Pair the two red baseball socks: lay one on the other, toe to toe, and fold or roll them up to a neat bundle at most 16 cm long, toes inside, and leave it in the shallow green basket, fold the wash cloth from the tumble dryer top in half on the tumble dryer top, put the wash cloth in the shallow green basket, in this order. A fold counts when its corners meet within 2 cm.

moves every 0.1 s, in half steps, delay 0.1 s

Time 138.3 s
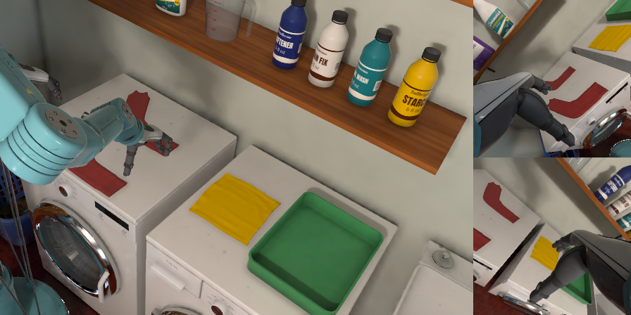C542 R474699455500600500564500577096t515488623i521606624m504606625e449617372 L395702502500600500436500423096t515512623i521394624m504394625e309664504

hold
Le505496518
Le515492544
Le523486563
Le526480565
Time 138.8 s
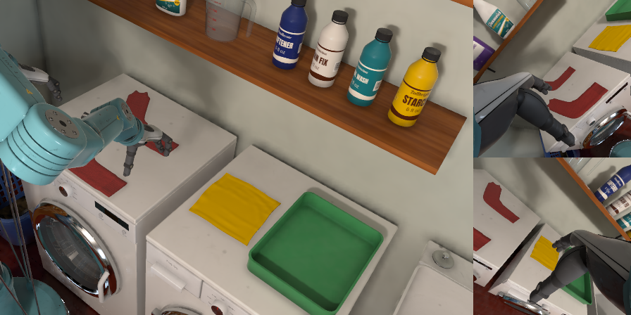C542 R474699455500600500564500577096t515488623i521606624m504606625e449617372 L395702502500600500436500423096t515512623i521394624m504394625e310663508

Le530476563
Le531474558
Le523480542
hold
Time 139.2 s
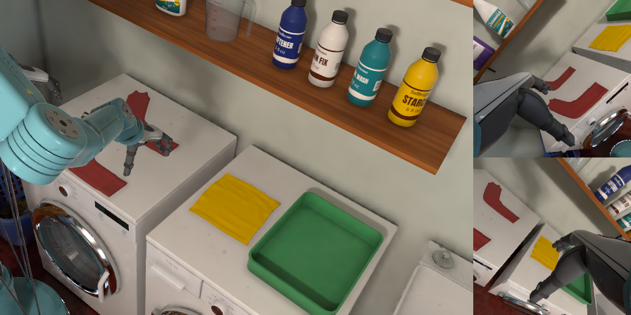C542 R474699455500600500564500577096t515488623i521606624m504606625e449617372 L395702502500600500436501423096t515512623i521394624m504394625e316658521

hold
hold
B499494502
B497481506
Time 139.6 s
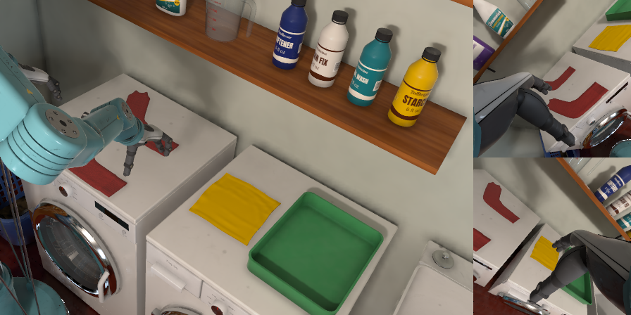C542 R474699455500600500564500577096t515488623i521606624m504606625e449617372 L395702502500600500436500423096t515512623i521394624m504394625e317657523

B495465510
B493453514
B491446516
B491445517
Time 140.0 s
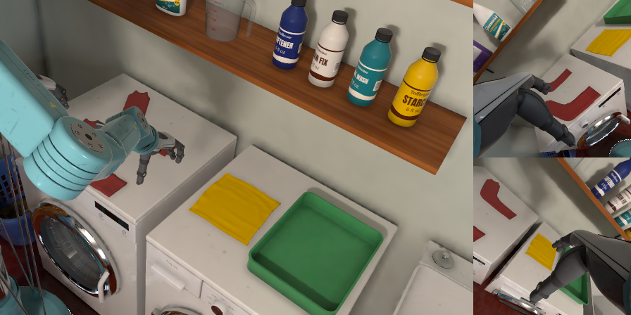C542 R484699447500600500561500579096t515488623i521606624m504606625e460617365 L404702491500600500438500421096t515512623i521394624m504394625e324657513

B492449515
B494458513
B496472509
B498487504
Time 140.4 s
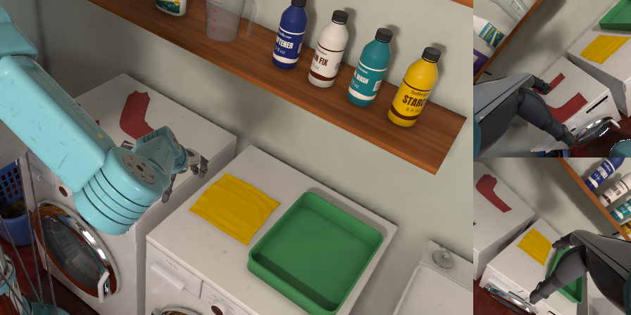C542 R499699437500600500558500581096t515488623i521606624m504606625e479617354 L417702478500600500442500419096t515512623i521394624m504394625e336657494

hold
hold
hold
hold
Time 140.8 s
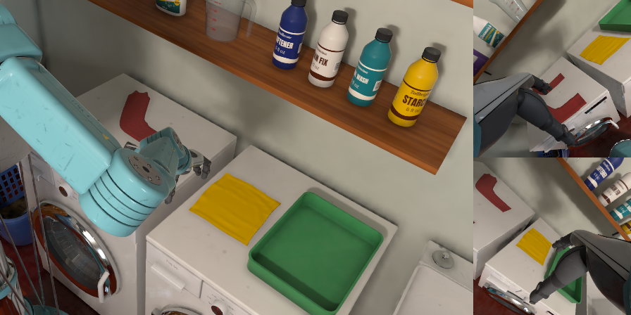C542 R499699437500600500558500582096t515488623i521606624m504606625e482617352 L417702477500600500442500418096t515512623i521394624m504394625e338657492

hold
hold
hold
hold
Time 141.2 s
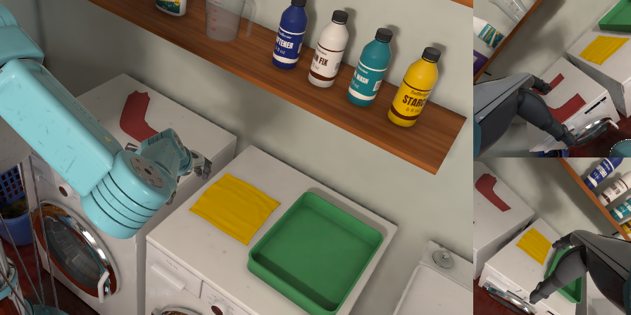C542 R500699437500600500558500582096t515488623i521606624m504606625e482617352 L417702477500600500442500418096t515512623i521394624m504394625e338657492

hold
hold
R483506536t500504501i500496501m500496500 L496504534500504500500t500496501i500504501m500504500
R461510576502500499500t500510501i500490501m500490500 L489506572502508499500t500490501i500510501m500510500
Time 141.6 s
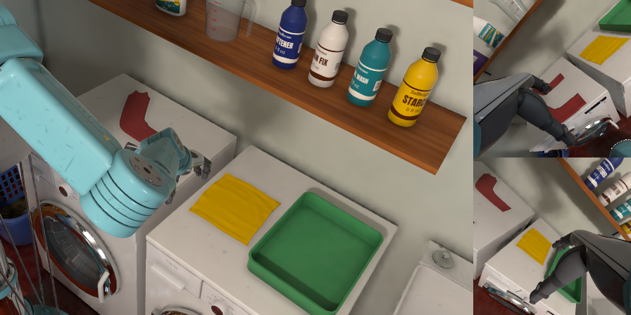C542 R500699437500600500558500582096t515488623i521605624m504606625e482617352 L417702477500600500442500419096t515512623i521395624m504394625e338657492

R449510596t500511501i500488501m500488500 L484508593502508499500t500490501i500512501m500512500
R450510593501500497500t500512500i500488500m500488500 L486508592501508497500t500488500i500512500m500512500
R453512589504500498500t500512500i500489500m500488500 L489508588501508497500t500488500i500511500m500512500e463470550
R455512588504500498500t500512500i500489500m500488500 L489508585502508499500t500488500i500510500m500511500e467468548
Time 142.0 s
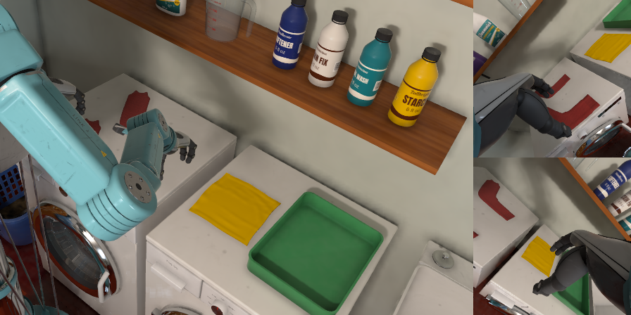C542 R489702457501600501558499582075t515502624i521591626m504592625e476634362 L414704496501600501437502422075t515498624i521409626m504408625e330653501

R453512589t500505500i500498500m500498500 L488508586504508498500t500491500i500505500m500504500e468470542
R452512592502500499500t501516499i500491499m500495499 L487508589503508496500t500499500i500501500m500501500
R452512592504500498500t500503500i500498500m500497500 L487508589501510497500t500496500i500503500m500502500
R451510590t500512499i500491499m500494499 L486508587502510499500t501484498i500511499m500507499
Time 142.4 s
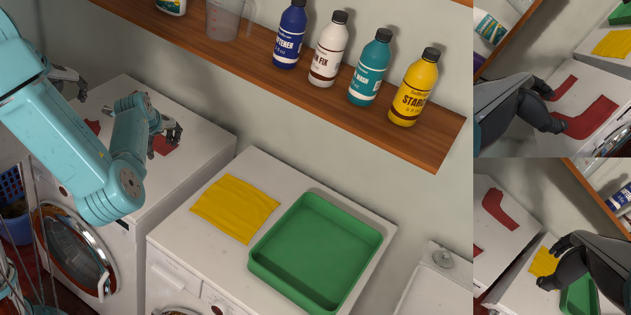C542 R479704476501600503558497582052t516515624i521581625m504584625e469648379 L412705515503600503432504426059t515490624i521416626m504415625e323647510

R452512588t499495500i500501500m500498500 L488508586502508499500t500497500i500502500m500501500
R455512588504500498500i500502500e465520587 L488508586502508499500t500504500i500498500m500501500
R453512589m500501501e463512586 L488506586503508496500m500498500
R454510591e459506588 L486508587503508496500
